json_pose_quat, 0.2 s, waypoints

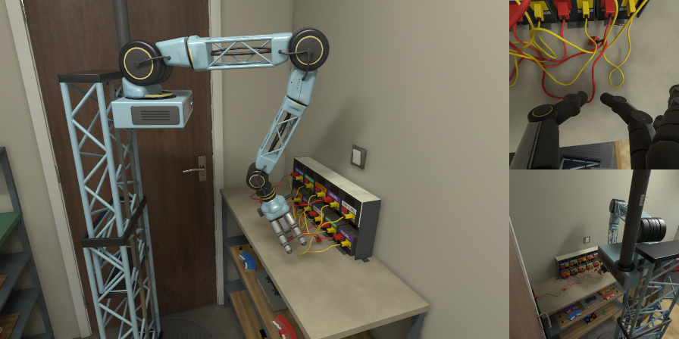R 542 -5 82, 45 4 -89, 10 -100 1, 21, tips 0 -24 176, 30 125 157, 0 21 178, -30 123 159. Base. Camera 285 -1076 737, 11 94 -34, 99 -11 2
{"arm": {"position": [0.542, -0.005, 0.082], "rotation": [0.008, -0.971, -0.049, -0.234], "gripper": 0.021, "thumb": [0.000, -0.024, 0.176], "index": [0.030, 0.125, 0.157], "middle": [0.000, 0.021, 0.178], "ring": [-0.030, 0.123, 0.159]}, "base": [0.000, 0.000, 0.000]}

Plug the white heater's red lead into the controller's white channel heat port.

{"arm": {"position": [0.544, -0.005, 0.081], "index": [0.030, 0.124, 0.157], "middle": [0.000, 0.022, 0.178], "ring": [-0.030, 0.126, 0.156]}}
